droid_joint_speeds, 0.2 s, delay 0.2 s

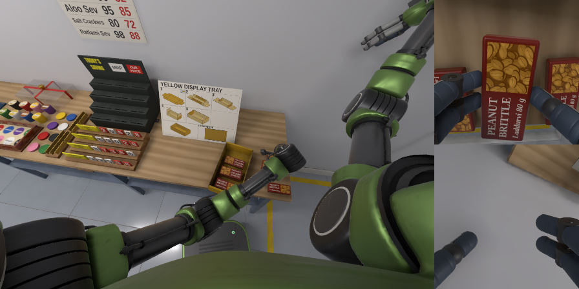R joints 42 72 68 0 -102 -138, 643 -648 471, 37 25 -89, -29 95 14, 55, tips 0 -37 145, 12 36 146, -12 35 147. L joints -65 29 83 -25 -80 -142, 373 -309 75, 0 0 -100, 90 -43 0, 40, tips 0 28 145, 12 -29 147, -12 -29 146. Torso joints 598. Base. Camera 102 -13 769, 52 -6 -85, -12 -99 0

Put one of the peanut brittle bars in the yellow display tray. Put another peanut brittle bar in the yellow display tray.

[0.00, 0.00, 0.00, 0.00, 0.00, 0.00, 0.56, 0.000, 0.000, 0.000, 0.000, 0.000, 0.000, 0.000, 0.000, 0.000, 0.36, -0.30, 0.64, 0.23, -0.17, -0.44, 0.80, 0.000, 0.000, 0.000, 0.000, 0.000, 0.000, 0.000, 0.000, 0.000, 0.000, 0.000, 0.000, 0.00]
